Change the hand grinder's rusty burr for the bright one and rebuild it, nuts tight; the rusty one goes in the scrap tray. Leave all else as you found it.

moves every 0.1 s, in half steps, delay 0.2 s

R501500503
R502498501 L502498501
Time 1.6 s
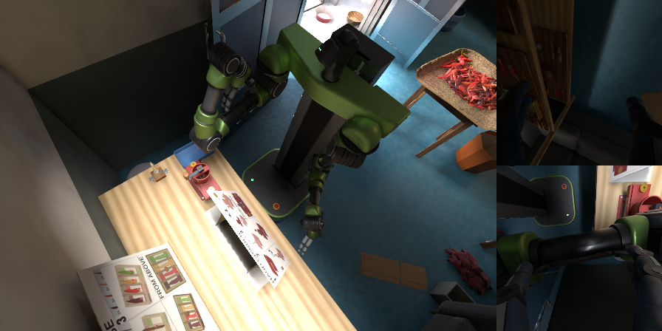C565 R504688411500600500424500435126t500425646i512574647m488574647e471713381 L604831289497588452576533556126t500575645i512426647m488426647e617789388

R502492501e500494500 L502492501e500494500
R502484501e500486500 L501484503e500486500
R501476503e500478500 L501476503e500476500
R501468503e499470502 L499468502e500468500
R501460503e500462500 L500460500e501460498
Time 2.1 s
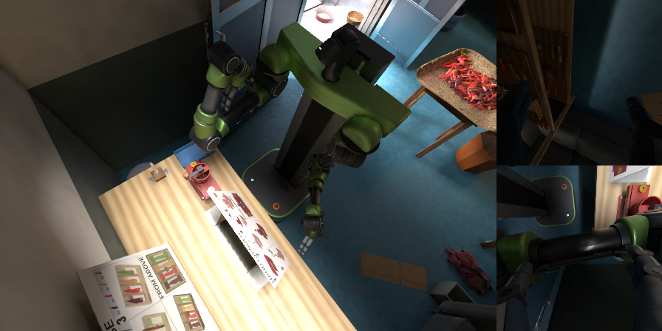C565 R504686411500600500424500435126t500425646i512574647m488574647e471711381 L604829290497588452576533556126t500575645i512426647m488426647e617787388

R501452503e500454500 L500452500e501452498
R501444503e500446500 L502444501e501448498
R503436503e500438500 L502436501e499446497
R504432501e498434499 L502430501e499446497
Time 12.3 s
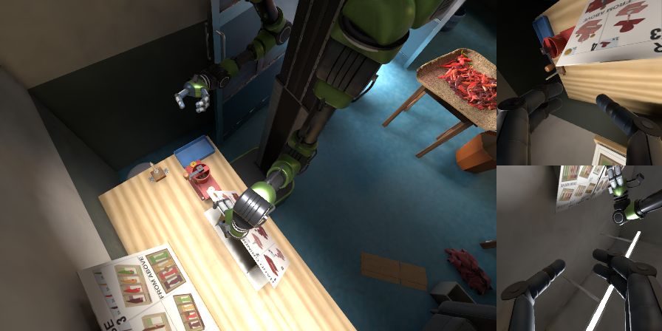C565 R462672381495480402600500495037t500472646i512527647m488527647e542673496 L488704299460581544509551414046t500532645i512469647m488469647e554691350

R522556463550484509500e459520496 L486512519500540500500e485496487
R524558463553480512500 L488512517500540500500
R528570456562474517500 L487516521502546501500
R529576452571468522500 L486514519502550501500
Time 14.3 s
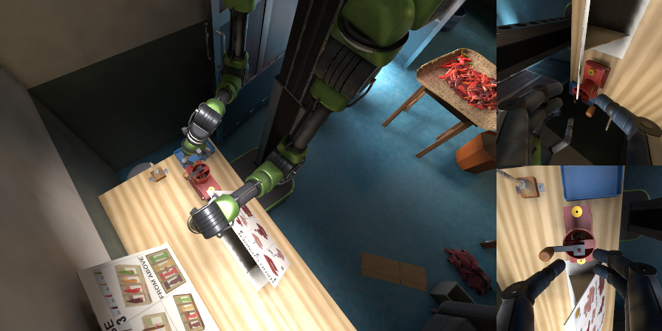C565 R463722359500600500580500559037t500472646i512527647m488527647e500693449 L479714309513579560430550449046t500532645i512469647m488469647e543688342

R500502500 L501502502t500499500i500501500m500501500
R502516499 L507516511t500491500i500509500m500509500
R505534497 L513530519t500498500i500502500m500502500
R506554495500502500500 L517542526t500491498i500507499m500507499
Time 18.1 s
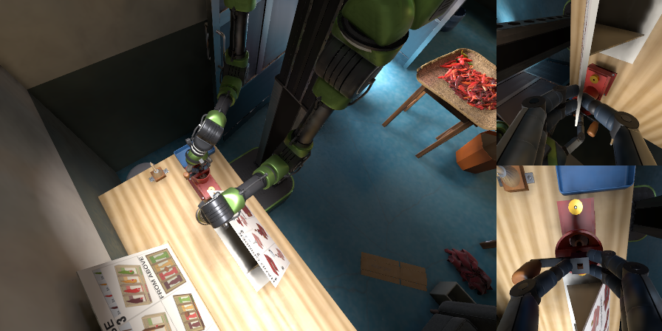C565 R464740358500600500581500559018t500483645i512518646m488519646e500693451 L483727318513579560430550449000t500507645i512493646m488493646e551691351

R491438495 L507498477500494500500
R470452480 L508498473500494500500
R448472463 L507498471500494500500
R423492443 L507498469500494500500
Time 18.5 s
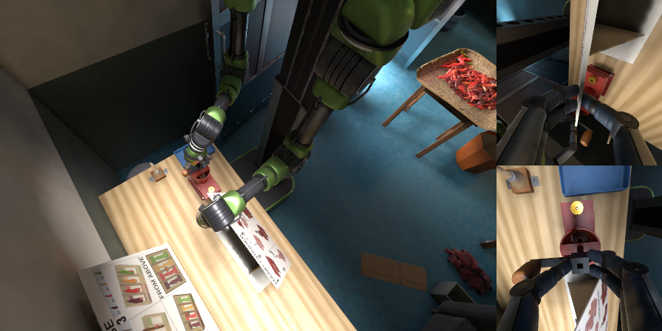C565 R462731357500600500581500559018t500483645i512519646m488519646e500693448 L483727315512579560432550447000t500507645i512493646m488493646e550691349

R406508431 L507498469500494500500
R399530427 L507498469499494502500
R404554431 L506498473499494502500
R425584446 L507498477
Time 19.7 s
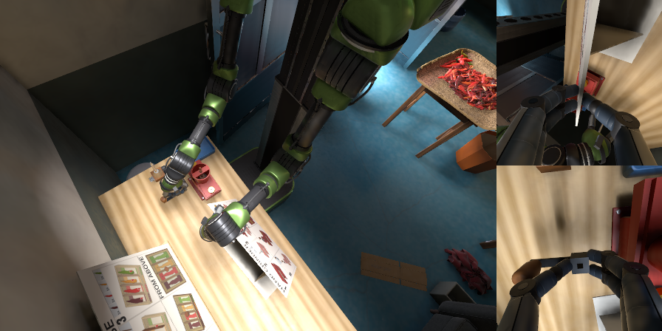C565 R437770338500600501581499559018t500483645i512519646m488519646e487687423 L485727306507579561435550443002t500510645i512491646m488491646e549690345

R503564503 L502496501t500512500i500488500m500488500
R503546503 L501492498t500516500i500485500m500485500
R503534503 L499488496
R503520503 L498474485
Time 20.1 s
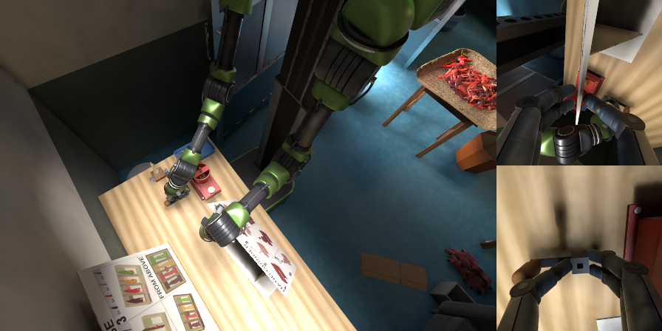C565 R437782338500600500581500559018t500483645i512519646m488519646e484684417 L485727305507579561435550443022t500520645i512481646m488481646e549690345

R501510502 L497460474
Rt500519492i500483493m500483493 L497448463
L497446461m500499500
L496450465
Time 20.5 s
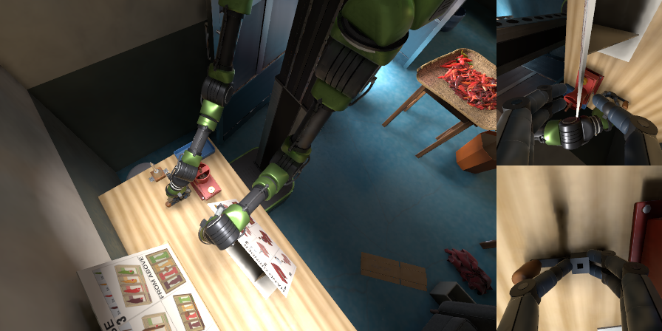C565 R437785339500600500581500559018t500483645i512518646m488518646e483683415 L484722302507579561435550443035t500527645i512475646m488475646e546688342

Rt500515494i500487495m500487495 L498460472
Rt500505498i500496499m500496499 L498472485
Rt500499500i500501500m500501500
Rt500498500i500502500m500502500
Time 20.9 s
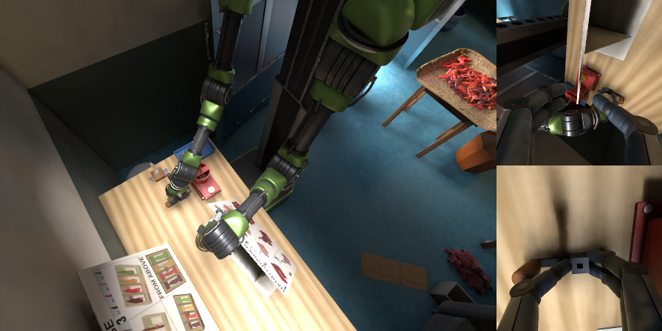C565 R437785339500600500581500559019t500483645i512519646m488519646e483683415 L484715296507579561435550443036t500527645i512474646m488474646e543686337

Rt500497500i500503500m500503500
Rt500497500i500504500m500504500 L501498502
Rt500493500i500506500m500506500
Rt500493500
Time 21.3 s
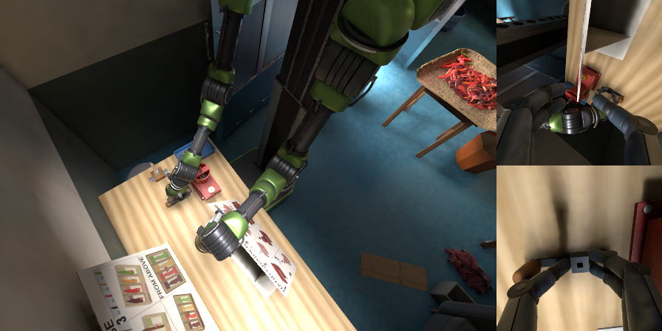C565 R437785339500600500581500559026t500479645i512522646m488522646e483683415 L483714296507579561435550443036t500527645i512474646m488474646e543686336

hold
hold
hold
hold
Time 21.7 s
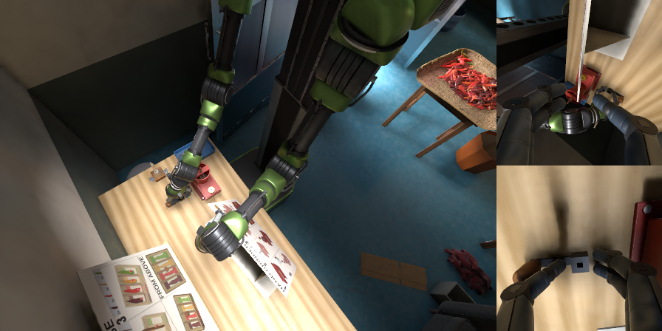C565 R437785339500600500581500559037t500472645i512527646m488527646e483683415 L483714296507579561435550443036t500527645i512474646m488474646e543686336

R499480502t500502500i500498500m500498500 L502498521491502501500
R499460504t500508498i500494499m500494499 L502500542480504502500
R496436511t500503500i500498500m500498500 L502500570469508505500
R492422525t500499500i500501500m500501500 L502500589460510509500m500501500
R483414547t500496501 L504500602455510509500
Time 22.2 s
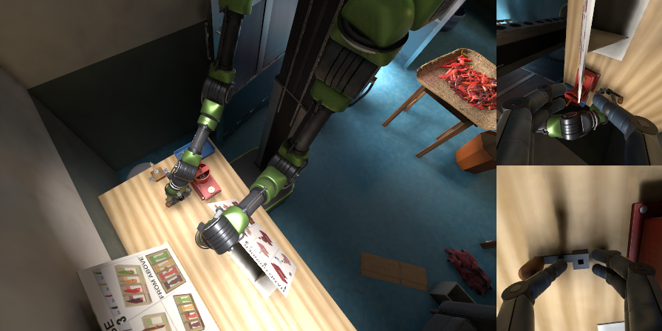C565 R437780339500600500581500559029t500477644i512523646m488523646e485685419 L484715300508584554433545441036t500527645i512474646m488474646e546688342

R475412570 L505500608453510509500
R469410589 L505500608451510508500
R475412601 L505502606451510508500
R507426607 L505508600451510510500
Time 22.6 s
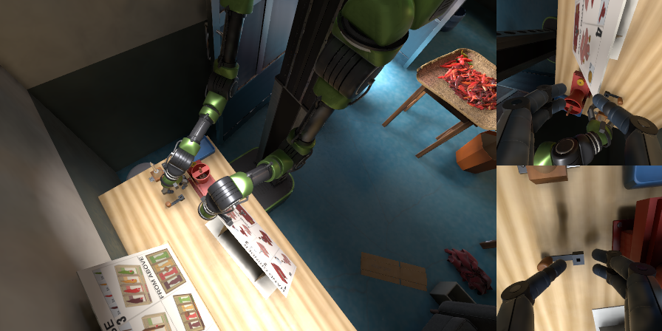C565 R434766348500600500581500559035t500473645i512525646m488526646e489690432 L484715316506595531428525436036t500527645i512474646m488475646e557693358

R548446604 L503516593455510509500
R580470594 L498534581464510508500
R593486579 L492554567475508505500t500499500
R586502562 L484584552
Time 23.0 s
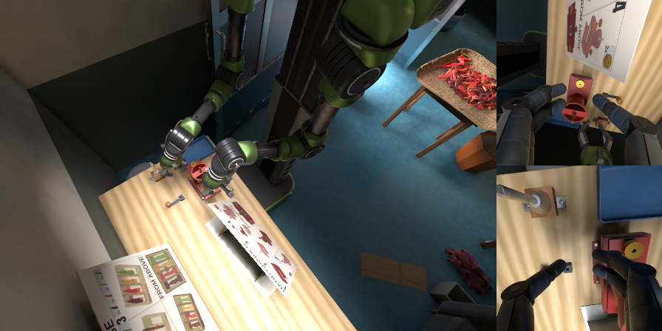C565 R438756364500600500581500559035t500473645i512526646m488526646e498693448 L484718331502600505424505436036t500527645i512474646m488475646e572693367

R568514546 L476610539495502503500
R546528529 L472626531
R526536516 L472628525
R514540509 L473616521
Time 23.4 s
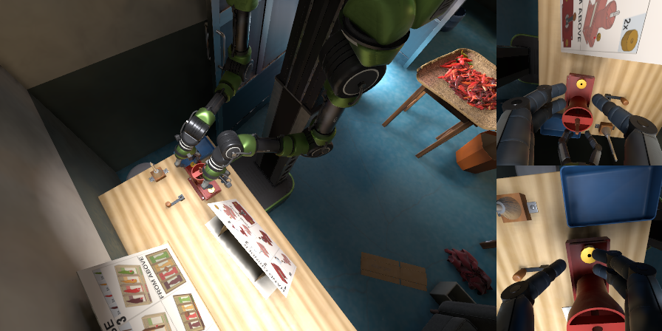C565 R450758372500600500581500559035t500473645i512526646m488526646e504693459 L481733338501600499422500437035t500526645i512474646m488475646e577692366

R507536504 L475602520
R503526503 L481586515
L486576512
L489564507
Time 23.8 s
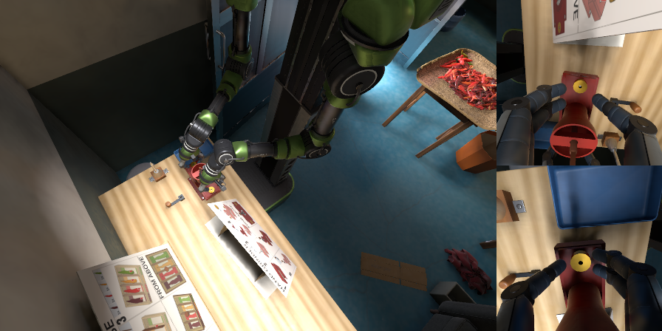C565 R452764373500600500581500559035t500473645i512526646m488526646e504693460 L476751341501600500422500437035t500526645i512474646m488475646e575693366

L493554504
L497546503
L499540502
L501526502
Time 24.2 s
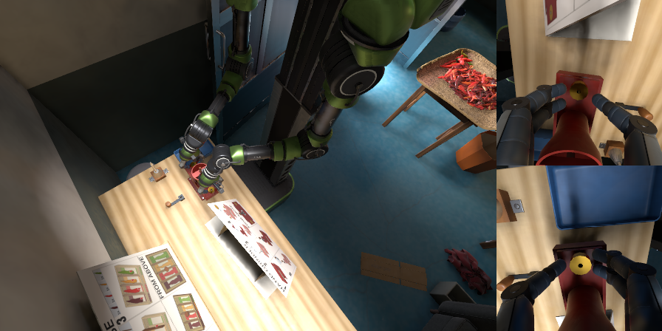C565 R452764373500600500581500559035t500473645i512526646m488526646e504693460 L475761342500600500422500437035t500526645i512474646m488475646e573693365

hold
hold
Rt500503500i500497500m500497500 L502500501t500497500i500504500m500503500
Rt500504499 Lt500496499i500503499m500503499
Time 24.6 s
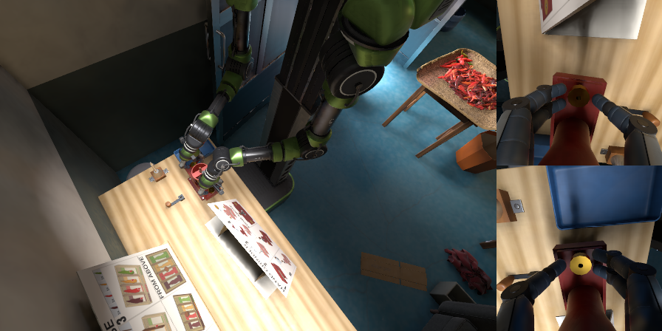C565 R452764373500600500581500559035t500473645i512526646m488526646e504693460 L475765342500600500422500437034t500526645i512474646m488475646e572693365

Rt500502500 Lt500498500i500502500m500503500
Rt500505499i500496499m500496499 Lt500495499i500504499m500504499
Rt500513496i500490497m500490497 Lt500488496i500510497m500510497
Rt500502500i500498500m500498500 Lt500498500i500502500m500502500
Rt500497501i500502501m500501501 Lt500502501i500498501m500497501
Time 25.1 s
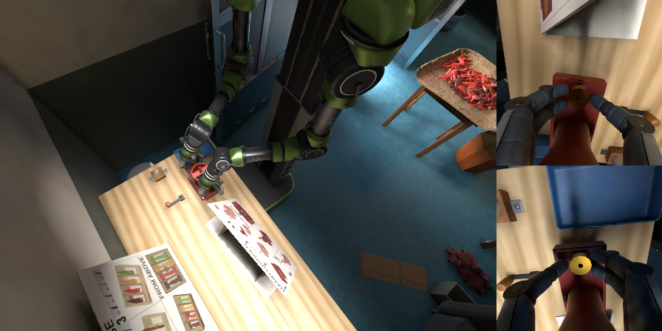C565 R452764373500600500581500559026t500478644i512521646m488522646e504693460 L475765342500600500422500437026t500522645i512479646m488479646e572693365

Rt500496502i500504502 Lt500503502m500495502
Rt500497502m500501501 Lt500503501i500498501
R502500501t500499500 Li500499501m500499501
Lt500500499
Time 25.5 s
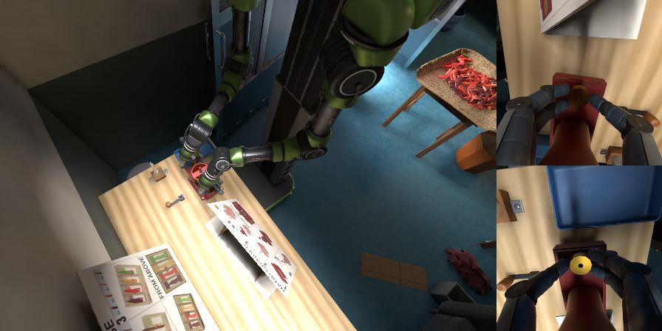C565 R452764374500600500581500559028t500477645i512522647m488522647e504693460 L475765342500600500422500437028t500523646i512478646m488478646e572693365

Rm500499500 Lt500499500m500501500
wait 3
L502500501
hold
hold
R521500513 L519500512
R538500520500498500500 L535500521
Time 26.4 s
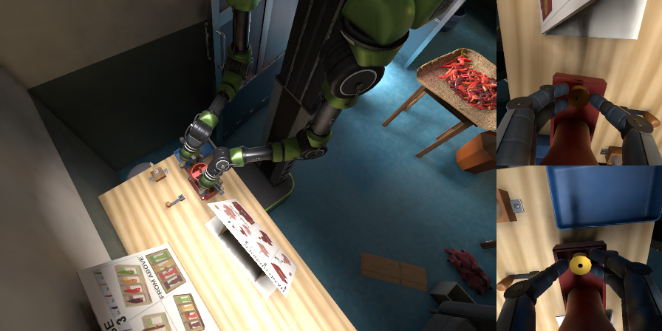C565 R452765373500600500581500559029t500477645i512522647m488522647e504693460 L475765342500600500422500437029t500523646i512477647m488478647e572693365

R544500501 L543500503502498501500
R539502474t500505500 L541502475
R519502458t500510499 L524502455t500490498
R497500455500500500500t500511499 L500502452500500500500t500489497
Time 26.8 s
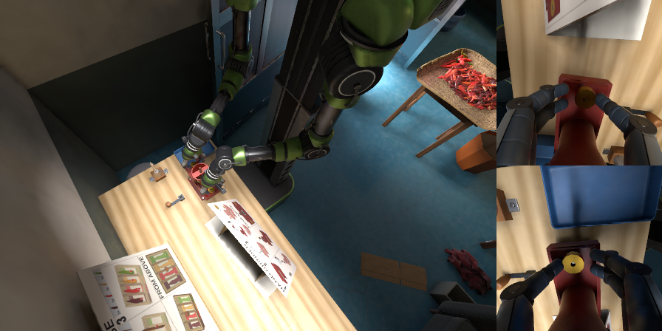C565 R455764374500600500581500559037t500469646i512522647m488522647e505693462 L478765343500600500422499437037t500531647i512477647m488478647e577692366

R470498470t500506499 L470498468
R449500491t500500499 L449500489t500499500
R442500520t500498500 L440500517t500502501
R447500544i500497499 L443498541
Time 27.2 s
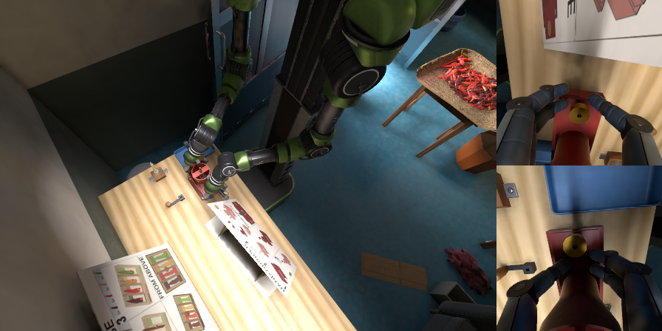C565 R455765368500600500581500559026t500480645i512522647m488522647e502693456 L478765336500600500423500437026t500521644i512477647m488478647e573693366

R460500561i500488498 L455498559m500511498
R478500564i500484497 L474498563i500501499m500515497
R501500557i500488497m500490498 L498498556i500508498m500512497
R528502538i500498499m500489497 L526500539i500511497m500502499
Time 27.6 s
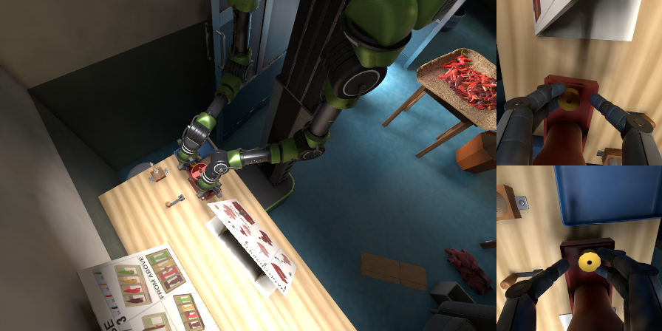C565 R449764374500600500581500559034t500478645i512525647m488531649e504693459 L472765342500600500422500437034t500523645i512469648m488475647e568693364

R550500509i500502500m500496498 L551500511i500505499m500498501
R562498483i500503501m500499500 L563498486i500501500m500497501
R557496457m500501501 L558498459i500499501
R543498440 L549500442
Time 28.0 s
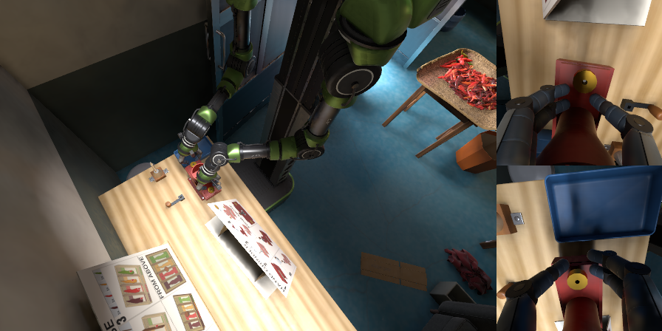C565 R452765379500600500581500559026t500477645i512520646m488520646e506692464 L474765347500600500422500437026t500523646i512479646m488479646e574693365

R526500435t500511498m500501500 L530502436t500491498
R502500446t500513497 L507502444t500488497
R472498468 L473498467
R450500493t500501500 L449498490t500499500
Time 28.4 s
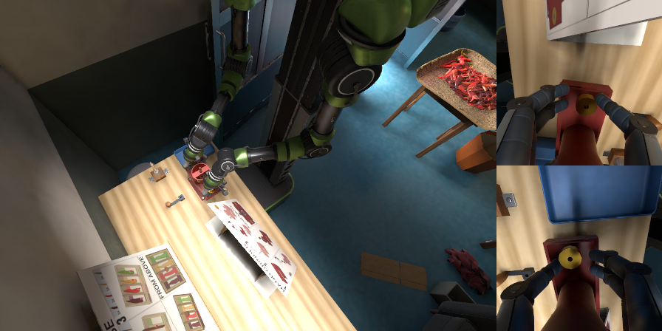C565 R457765370500600500581500559029t500475646i512522646m488522647e503693459 L480765339500600500422500437030t500525646i512478647m488478647e577692367

R439500521t500498501 L440500519
R444500546 L441500543t500502501
R458500560i500489498 L455498559m500510499
R478500564i500485497 L474498563m500515497
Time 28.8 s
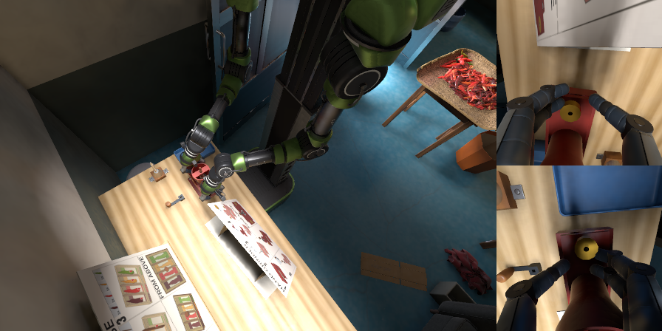C565 R451765369500600500581500559033t500478645i512534648m488522646e503693456 L475765337500600500422500437033t500522645i512478647m488467648e570693365

R502500555i500489498m500490499 L498498556i500508498m500511497
R528502538i500498500m500489498 L526500539i500510497m500502499
R550500509i500502501m500495499 L551500511i500505499m500498501
R562498483m500499500 L563498486i500501500
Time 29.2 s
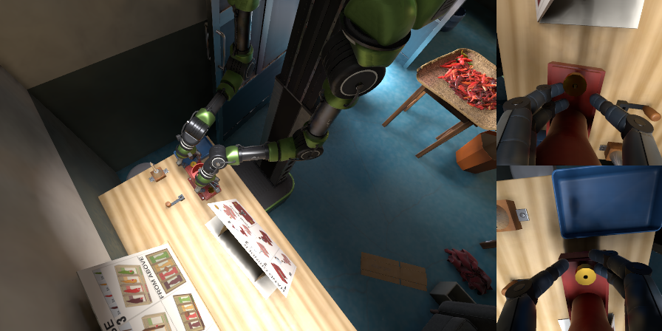C565 R448765378500600500581500559027t500477646i512519646m488523647e506693462 L471765346500600500422500437027t500523646i512477647m488481646e570693364

R557496457m500501500 L558498459i500499501
R543498440i500501500 L547500441
R524502434t500511498m500501500 L530502436t500490498
R500500446t500514497 L507502444t500487498
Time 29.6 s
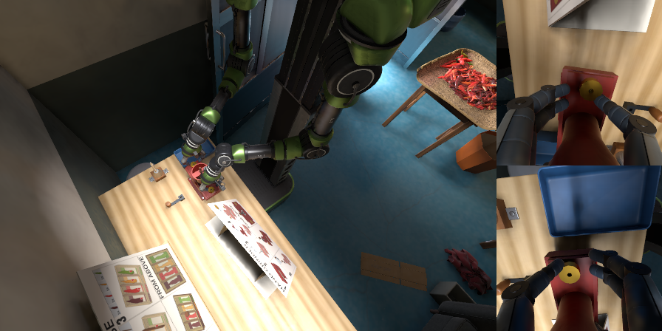C565 R454764376499600499581501559038t500466647i512522647m488521646e505693462 L477764345499600500422499437037t500533647i512479647m488479647e577692366

R472498468t500507498 L475498465t500493498
R450498493t500501500 L451498489t500499500
R441500522t500498501 L440500519t500502500
R444500546 L441500543
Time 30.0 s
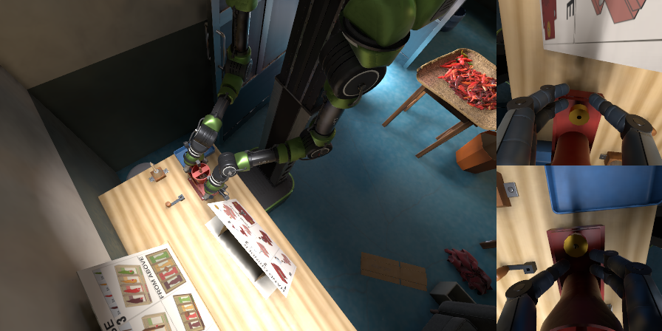C565 R455765367500600500581500559025t500479645i512522647m488522646e502693456 L479765336499600500423500437025t500521645i512478647m488478647e573693366

R458500560i500489498 L453498559m500509498
R478500564i500485497 L474498563m500514497
R502502555i500489498m500490499 L498498556i500508498m500511497
R528502538i500498500m500489498 L526500539i500510497m500503499
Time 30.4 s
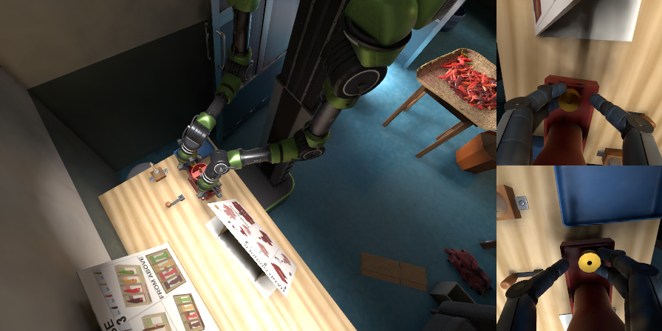C565 R449764374500600500581500559034t500477646i512525647m488531648e504693459 L472765342500600500422500437034t500523645i512470648m488475647e568693364

R550500509m500495499 L550500513i500505499m500499501
R562498483i500502501m500499500 L563498486i500501500
R557496457i500502500m500501500 L558498459i500499501m500498501
R543498440 L547500441
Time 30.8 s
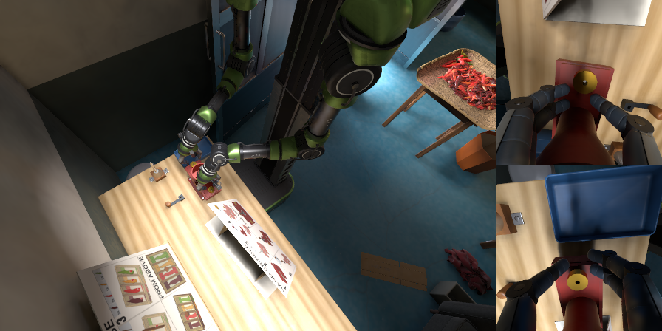C565 R451765379500600500581500559026t500477646i512520646m488521646e506692464 L474765347500600500422500437027t500523645i512479646m488479646e574693365

R524500434t500511498 L530502436t500490498
R500500446t500513497 L507502444t500487498
R472498468 L475498465t500493499
R450500493t500501500 L451498489t500499500
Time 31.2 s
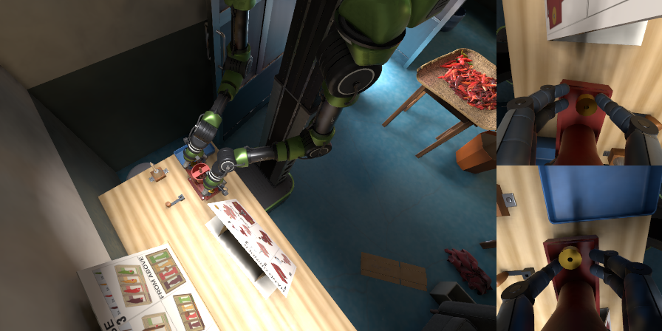C565 R457765370500600500581500559029t500475646i512522646m488522646e503693459 L480765339500600500422500437029t500525646i512478647m488478647e577692367

R441500522t500498500 L440500519t500502501
R444500546t500498501 L441500543
R458500562i500489498 L453498559m500509498
R478500564i500484498 L474498563t500501500m500514498
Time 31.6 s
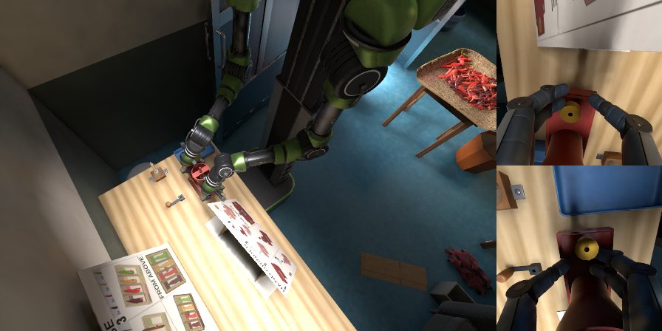C565 R451765369500600500581500559033t500478645i512534648m488522646e502693456 L475765337500600500422500437032t500522646i512478647m488468648e570693365

R502500555i500488498m500490498 L498498556i500508498m500511497
R526502539i500498500m500489498 L523500542i500510498m500503500
R528500523i500502500m500495499 L530500524m500499500
R524498511m500499500 L524498511i500501500
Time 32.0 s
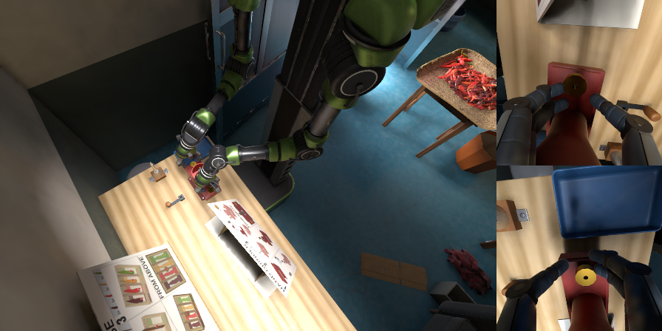C565 R448765378500600500581500559027t500477646i512519646m488523647e506693462 L471765346500600500422500437028t500523646i512477647m488480646e570693364

Rm500501501 Li500499500
Lm500499500
Rm500501500
hold
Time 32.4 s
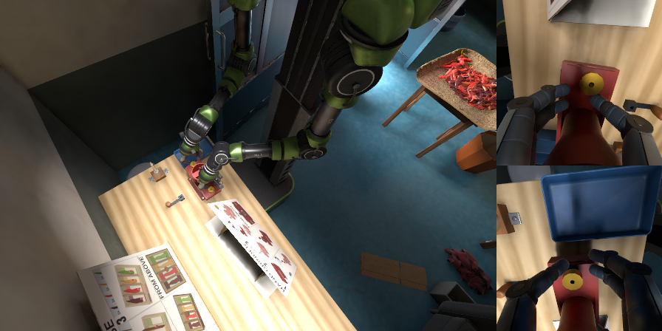C565 R451765380500600500581500559027t500477646i512522646m488521647e507692465 L474765348500600500422500437028t500523646i512479646m488479646e573693364

hold
hold
R502500501
hold
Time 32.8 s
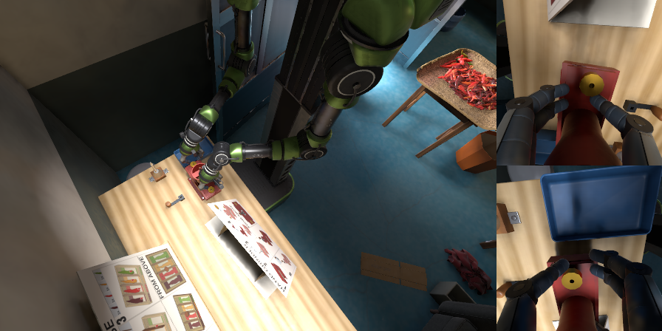C565 R451765380500600500581500559028t500477646i512522646m488522646e507692464 L474765348500600500423500437028t500523646i512478646m488478646e573693364

hold
hold
R521500487 L522498488
R540500472 L541498475
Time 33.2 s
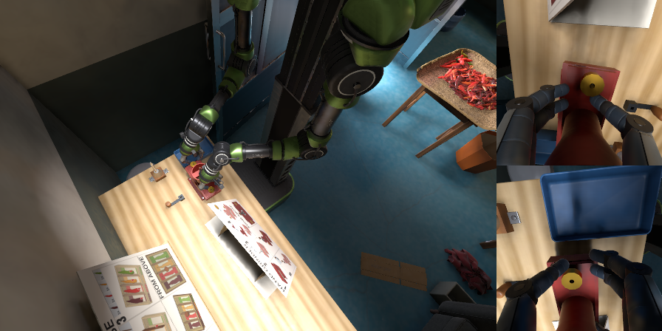C565 R451765380500600500581500559028t500477646i512522646m488522646e507692464 L474765348500600500423500437028t500523646i512478646m488478646e573693364

R548498454 L549498456
R544498438t500502499 L548502439
R527500433t500509498 L532502435t500490498
R503498442t500512497 L509502442t500488497
